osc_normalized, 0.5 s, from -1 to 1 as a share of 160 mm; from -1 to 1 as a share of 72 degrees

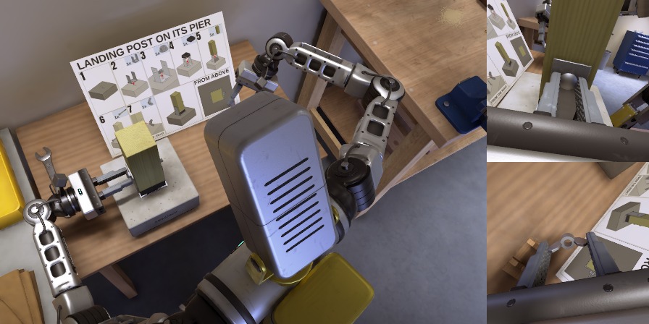R 444 -302 872, 7 54 -84, 70 57 43, 48. L 457 80 915, -25 -97 -2, -97 25 0, 21. Base. Camera -3 219 1914, 26 -35 -90, -69 -72 7

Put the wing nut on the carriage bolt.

[-0.084, 0.524, 0.103, 0.282, -0.024, -0.047, 0.29, -0.020, -0.005, 0.000, 0.000, 0.000, 0.000, 1.00, 0.000, 0.000, 0.000]
